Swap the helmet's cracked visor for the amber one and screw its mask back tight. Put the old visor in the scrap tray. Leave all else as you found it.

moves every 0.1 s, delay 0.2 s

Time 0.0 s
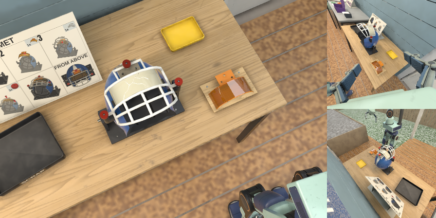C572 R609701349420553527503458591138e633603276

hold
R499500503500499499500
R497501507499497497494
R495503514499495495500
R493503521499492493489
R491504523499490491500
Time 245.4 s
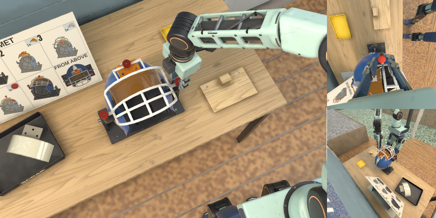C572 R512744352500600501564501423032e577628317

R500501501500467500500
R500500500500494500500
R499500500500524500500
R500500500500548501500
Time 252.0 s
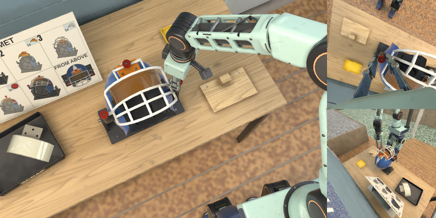C572 R512743352500600500456500410032e571624310

R515472498498478493500
R519481498497469489510
R518488498498467487500
R514491499500469487505
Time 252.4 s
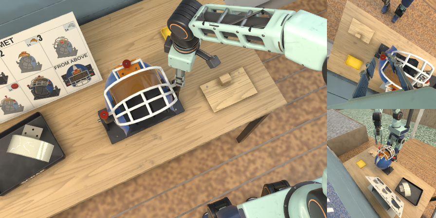C572 R516730352505600500473501404044e574620306

R511492499502473487500
R509493500503476486504
R508494500504478486500
R507495500505480486503
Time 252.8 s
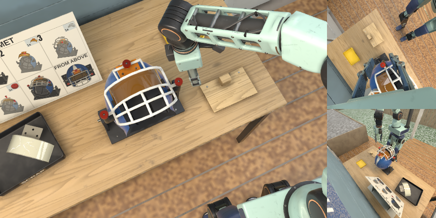C572 R522726351523597505518501402055e573620304

R507495500506482487500
R506495500507483488503
R506495501508483488500
R505496501509484489503
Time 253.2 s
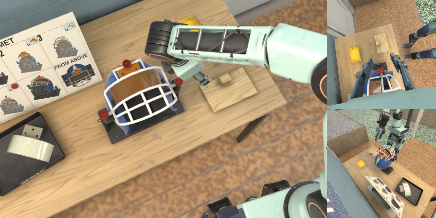C572 R526723351538590521548500412063e568619301

R504496500510485489500
R504496500510485490500
R504496500510486491500e496497492
R504496501510486491500
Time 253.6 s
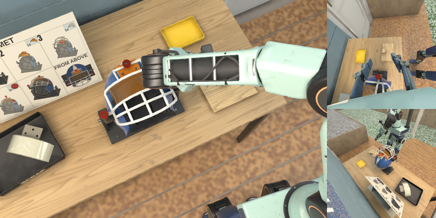C572 R528721352545578542568500427069e565618297

R503497501510487492500
R502497500510489493500
R502498500508492495500
R502499500504495497500
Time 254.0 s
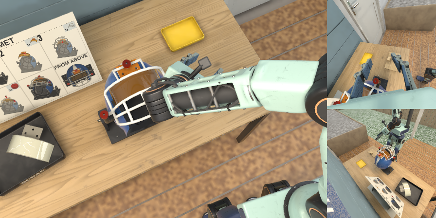C572 R529719352544565563582500443069e563616293

R501499500502497499500
hold
hold
hold
